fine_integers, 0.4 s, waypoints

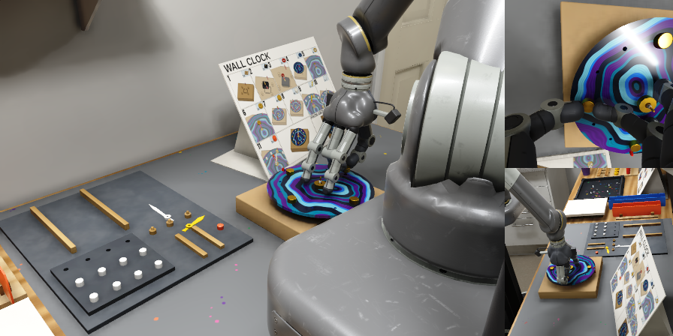R 482 -334 83, -1 5 -100, -8 100 5, 10, tips 0 -18 158, 30 95 176, 0 15 160, -30 95 176. Base. Camera -107 379 529, 71 -55 -44, -62 -79 -1
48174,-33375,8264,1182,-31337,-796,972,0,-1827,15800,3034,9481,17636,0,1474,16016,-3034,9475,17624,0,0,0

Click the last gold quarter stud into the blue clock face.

48194,-33397,7512,1154,-31412,-833,0,0,-1318,15487,3034,9474,17643,0,702,15590,-3034,9616,17609,-10,-5,-6
